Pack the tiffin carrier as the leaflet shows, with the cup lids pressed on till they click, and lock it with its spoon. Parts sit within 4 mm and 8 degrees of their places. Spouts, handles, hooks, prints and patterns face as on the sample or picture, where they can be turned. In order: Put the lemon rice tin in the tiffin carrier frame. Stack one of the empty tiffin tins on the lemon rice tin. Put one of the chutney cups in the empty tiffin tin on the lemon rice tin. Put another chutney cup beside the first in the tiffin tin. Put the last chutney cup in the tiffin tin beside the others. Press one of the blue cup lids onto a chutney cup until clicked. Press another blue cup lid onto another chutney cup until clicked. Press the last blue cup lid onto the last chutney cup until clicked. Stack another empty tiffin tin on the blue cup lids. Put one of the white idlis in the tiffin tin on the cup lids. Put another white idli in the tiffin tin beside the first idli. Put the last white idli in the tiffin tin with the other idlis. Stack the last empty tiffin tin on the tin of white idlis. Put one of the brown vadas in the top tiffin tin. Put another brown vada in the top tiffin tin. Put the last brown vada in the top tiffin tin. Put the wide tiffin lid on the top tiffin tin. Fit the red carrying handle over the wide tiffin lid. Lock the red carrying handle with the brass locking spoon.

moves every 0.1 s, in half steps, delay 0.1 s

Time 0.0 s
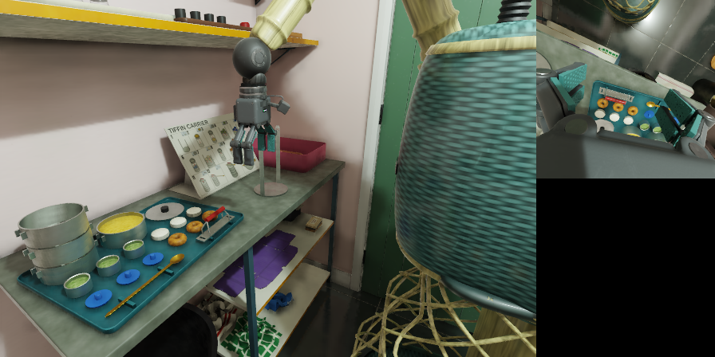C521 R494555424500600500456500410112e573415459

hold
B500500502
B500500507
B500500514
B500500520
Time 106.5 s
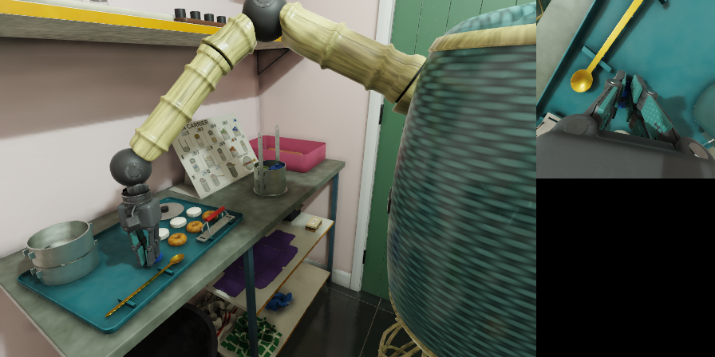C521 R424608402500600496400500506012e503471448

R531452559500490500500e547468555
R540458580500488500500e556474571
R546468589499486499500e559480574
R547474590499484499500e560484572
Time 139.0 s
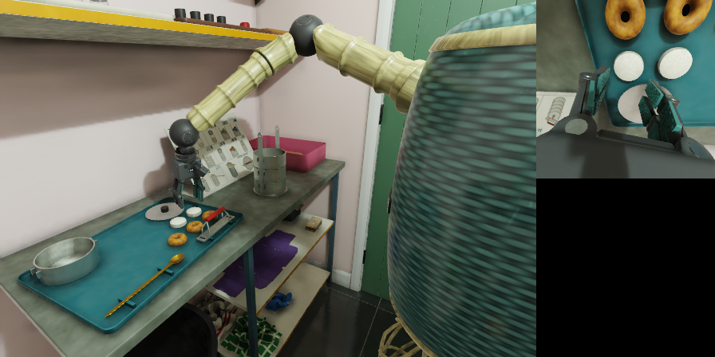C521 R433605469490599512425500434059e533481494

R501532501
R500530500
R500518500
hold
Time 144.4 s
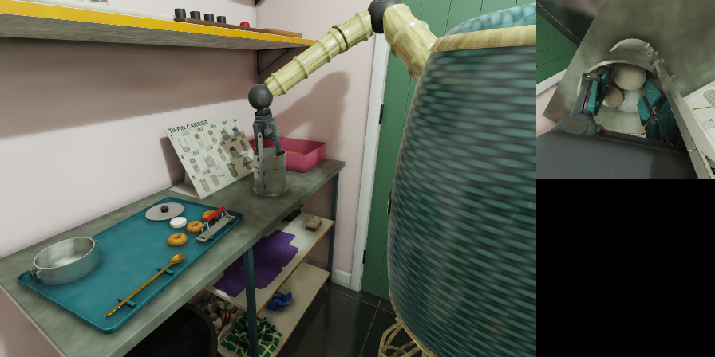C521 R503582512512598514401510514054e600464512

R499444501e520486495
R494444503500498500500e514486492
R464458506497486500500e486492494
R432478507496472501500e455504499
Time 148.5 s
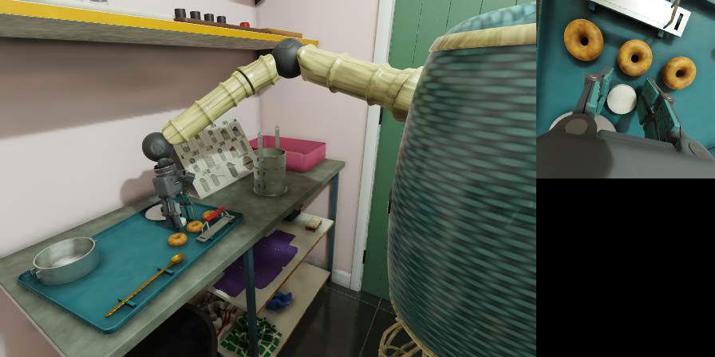C521 R432611447519598491456500410050e520497489

R504458504e517482509
R521442527e536468521
R538438552500502500500e554464534
R552444569500504500500e570466544
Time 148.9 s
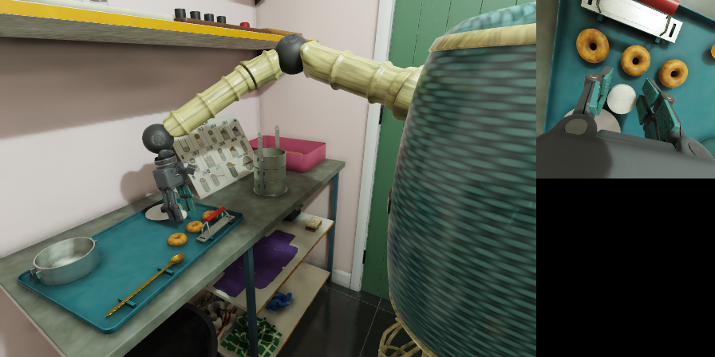C521 R435601451519598491456501410050e528491494

R559454576e574472546
R559458579499502499500e578476544
R559456579499504499500e578478542
R560456581501504499500e578480539
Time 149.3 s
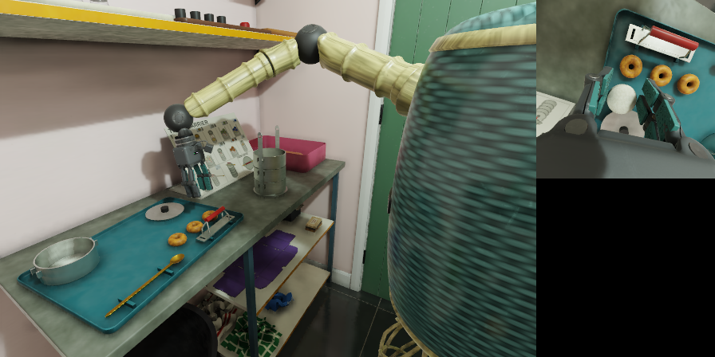C521 R447591468518598490454500411050e545485504

R560456581501502499500e580482535
R560456578501502499500e580486532
R557454578500504500500e577488529
R559454579e577490526
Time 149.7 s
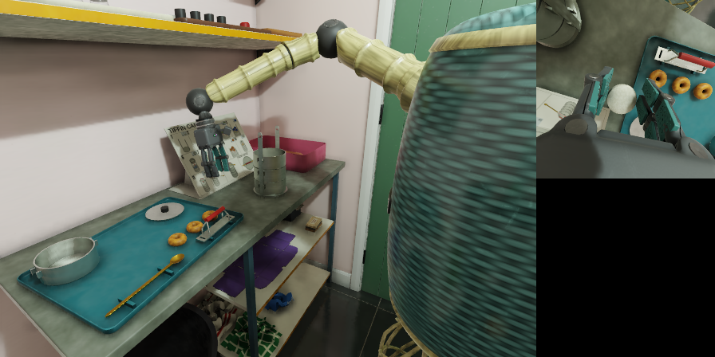C521 R460581486518598490452500412050e563482512

R559456579500502497500e574494523
R560458581500504497500e573498522
R560460581e573498519
R565466577501502499500e575502517
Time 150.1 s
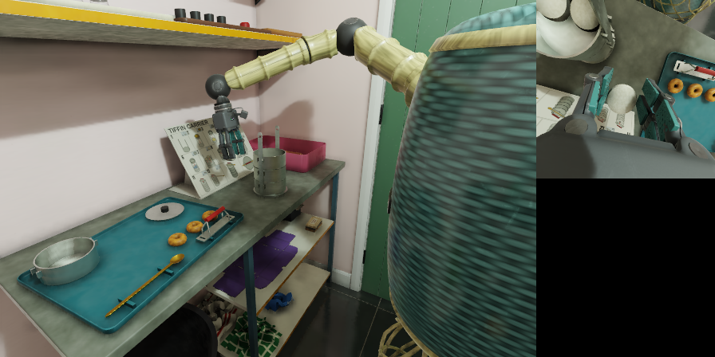C521 R473572505518598489449499414050e580481518

R569472570e576506516
R582484546e584510516
R591498518501498499500e593516517
R576504496
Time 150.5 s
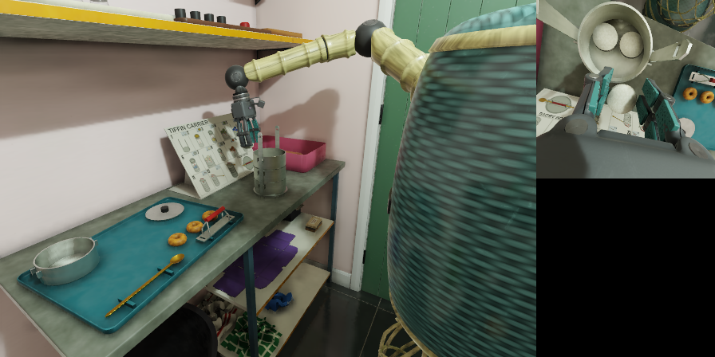C521 R490567518518598489449500414050e600484522

R553508489501496499500
R523506489
R506502494
hold
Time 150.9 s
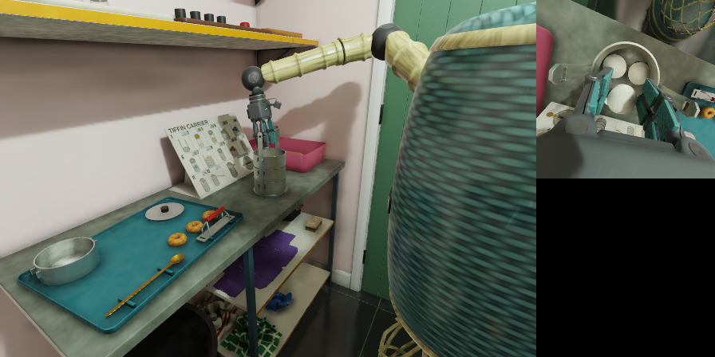C521 R500569516518598490451500413050e607485523

R501498499
hold
R499498499
R497506500
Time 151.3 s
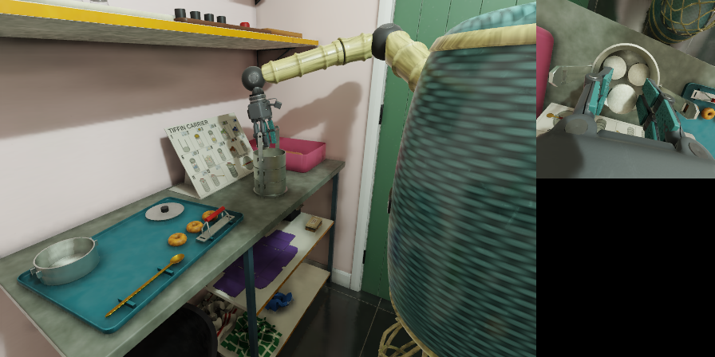C521 R500569516518598490450501413050e607485523

R497520500
R497534500
R496544501499500501500
R496542501e490520507
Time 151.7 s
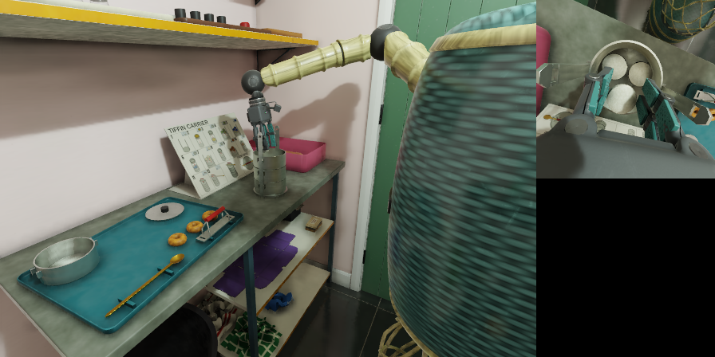C521 R500574517519598490450500413050e605487523

R496534501e491518505
R499528499
R500520497
R499510499
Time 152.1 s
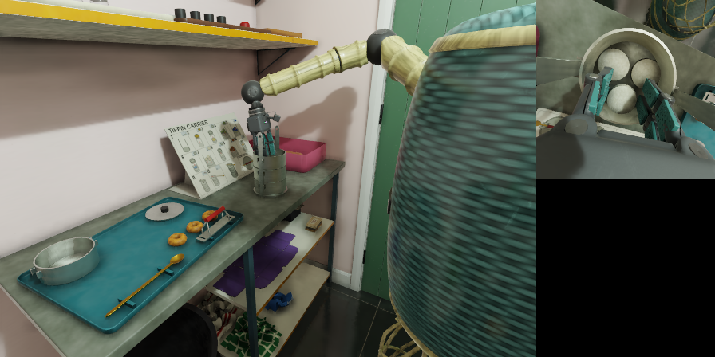C521 R499582517518598489450500413050e603489524

R500504500
R501504499500500500504
hold
hold
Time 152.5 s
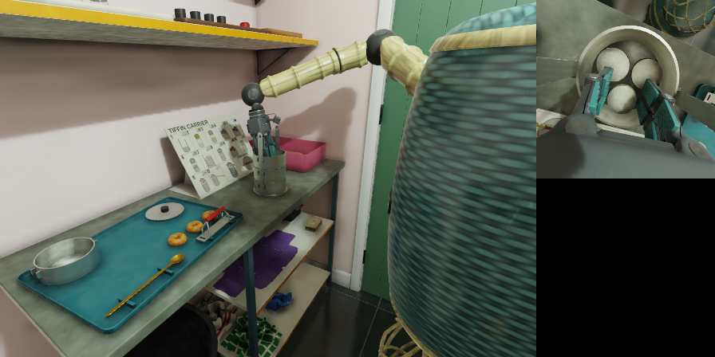C521 R499583517518598489450499413054e603489524

hold
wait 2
R500484500
R501464499501500499476
R502446496e513486496
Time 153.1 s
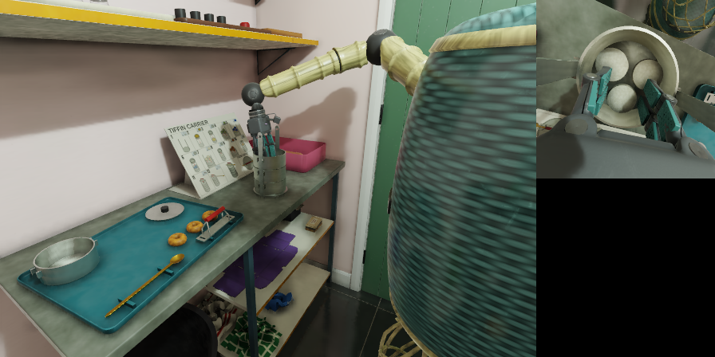C521 R499580517518598489450500413054e604488524

R497440494500498500500
R472456494500490500500
R442478491501478501500
R414498485501468501500
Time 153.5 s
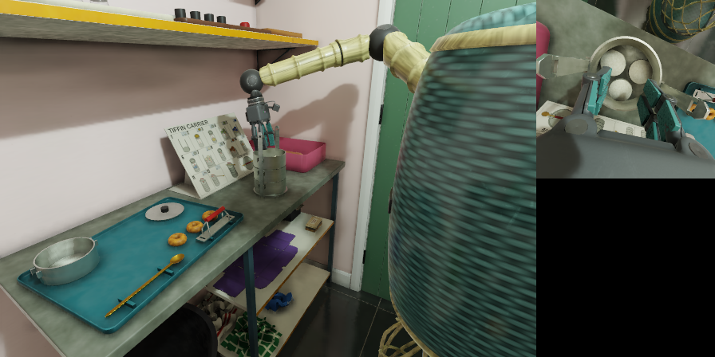C521 R493570516519598491458500409052e599484522

R403508479501464504500e403492485
R405514466501464504500e407500483
R411516452501464504500e410500481
R415516437503466506500e416498478
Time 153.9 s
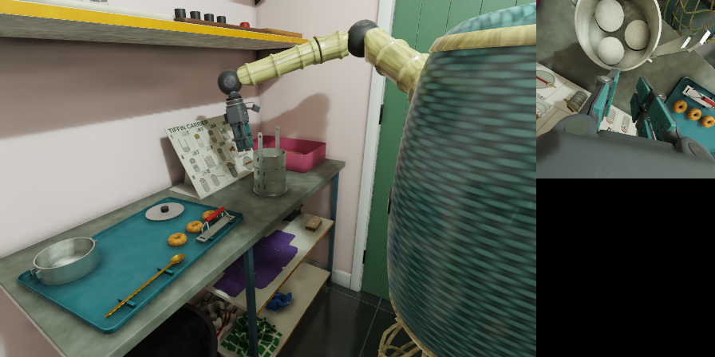C521 R475572510519598496481500402030e577482517

R423518427501470507500e423498477
R430518420500472506500e430500476
R436516418500472506500e431502474
R437516416500474506500e434500471
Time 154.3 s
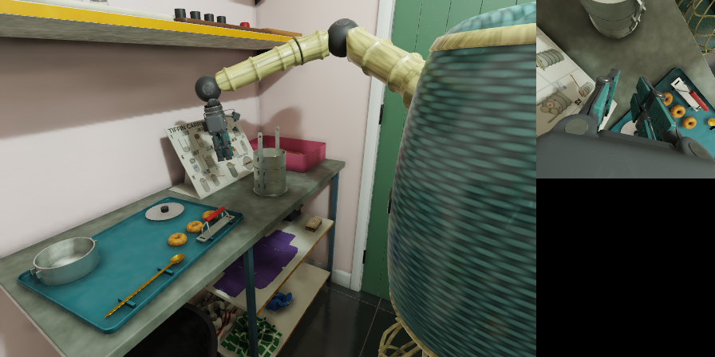C521 R459576494516599501505500400030e560482511

R439516415500476506500e433504470
R439516415500476506500e434506469
R440518416498474504500e433508467
R440518416498474504500e433510464
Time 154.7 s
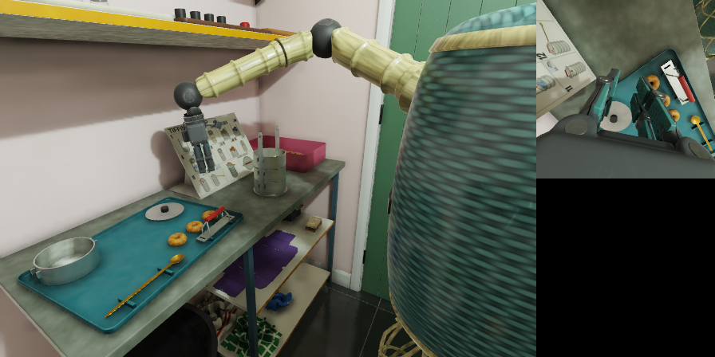C521 R443580473512599503526500404030e545483503

R439518415498476504500e434514463
R439516415497476506500e436514462
R440516416498474507500e435514457
R440518416500474506500e436518456
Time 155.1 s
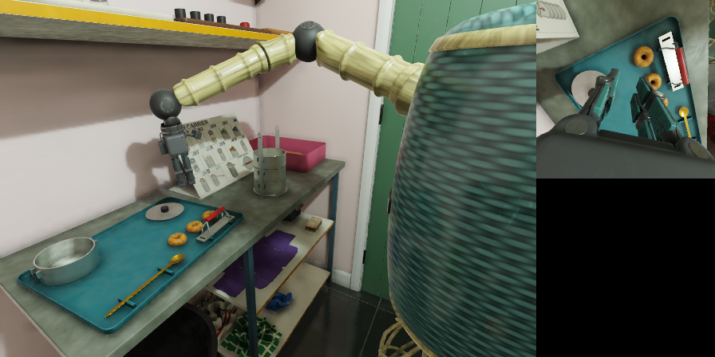C521 R432584456509600504542500409030e530486494

R440518416498476504500e436522453
R439518415496476504500e439520450
R440516416497474506500e439522448
R440516416498474504500e441526446
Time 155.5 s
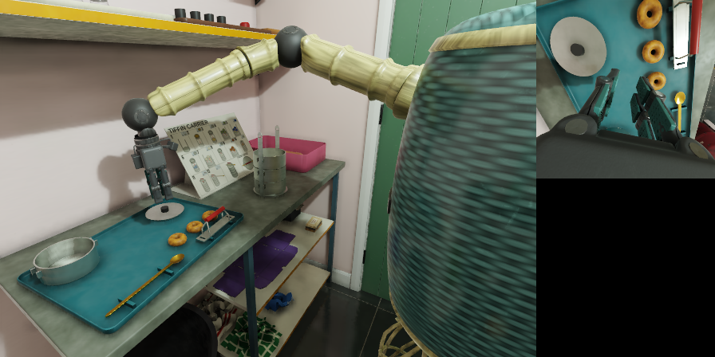C521 R418588437505600504559500419030e516491482

R439516415498476504500e441530443
R439518415497476503500e442530439
R440518416497476503500e444530435
R440520416498476504500e445536434
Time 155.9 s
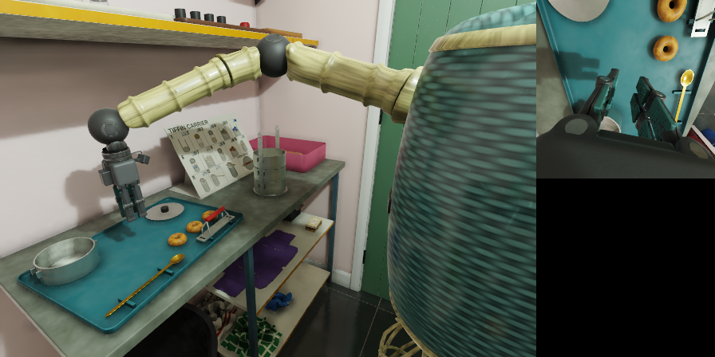C521 R403592416503600503575499434030e503498468

R440522416498474504500e449538432
R440524419497474503500e451540428
R444522424497478503500e455542430
R456516439498482504500
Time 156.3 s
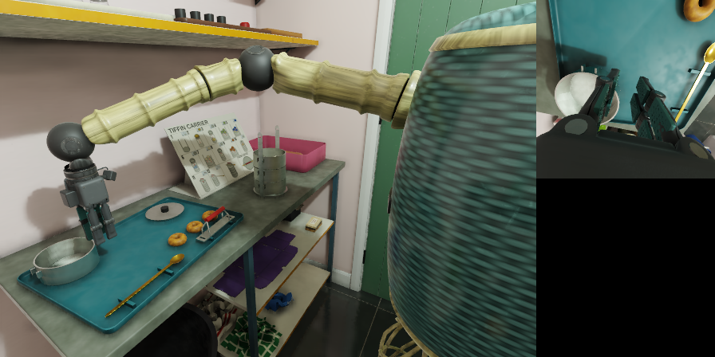C521 R392597399502600501585499448030e492507451

R470512460500488503500
R485504481500494503500
R496502496
R500500503
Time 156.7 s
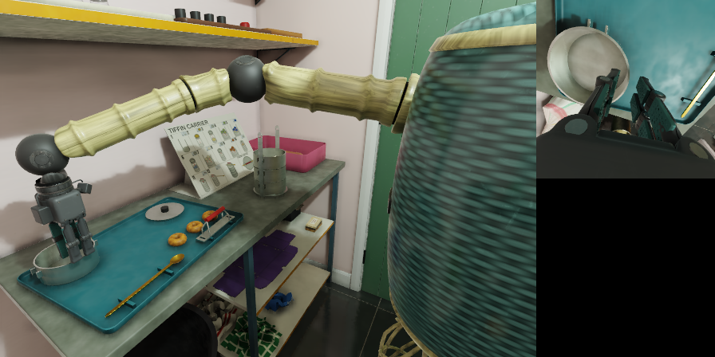C521 R386599391500600501589500455030e489510445

hold
hold
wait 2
R500500503
hold
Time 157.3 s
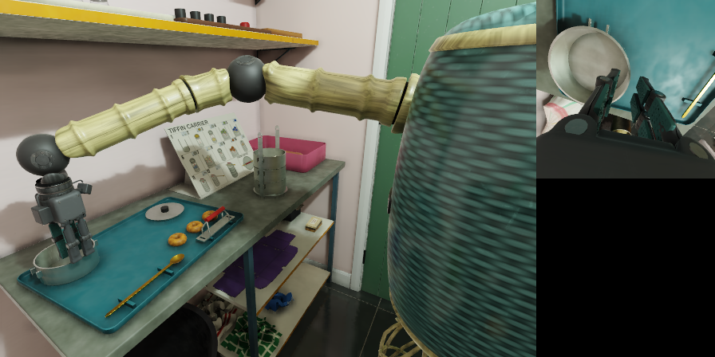C521 R386599392500600501589501455030e489510446

hold
hold
R501516499
R503532500499500499500
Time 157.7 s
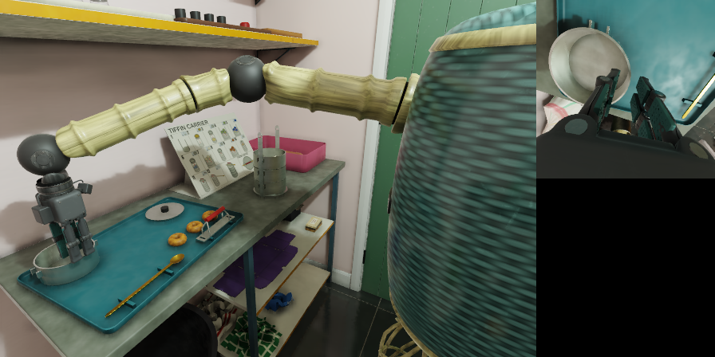C521 R387600392500600501589501454030e489510446

R500538500
R500532500
R501520499
hold
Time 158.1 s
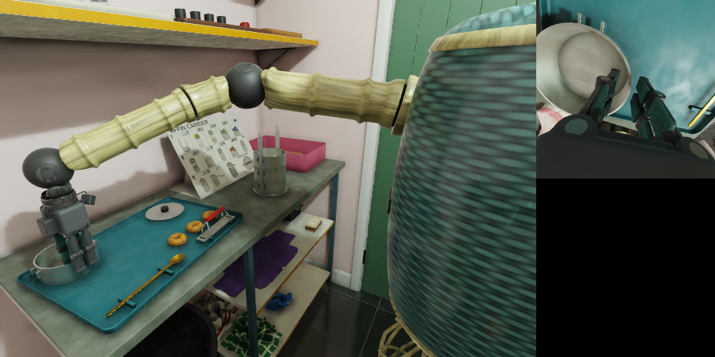C521 R387607392500600500589500454030e488514445

hold
R500498500500500500470
hold
hold
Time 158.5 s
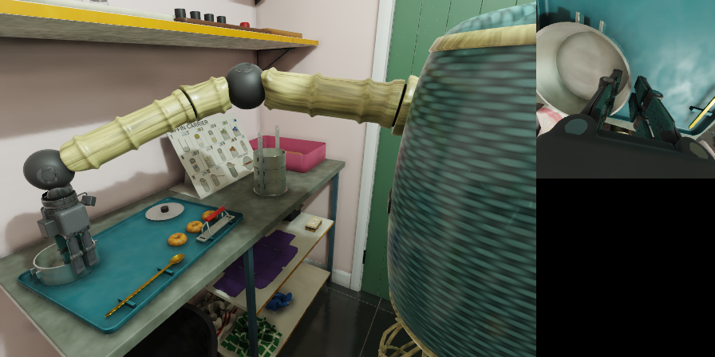C521 R387607392501600500589500454007e488514445

hold
hold
hold
R501482501e503496506
R506462506e508484514
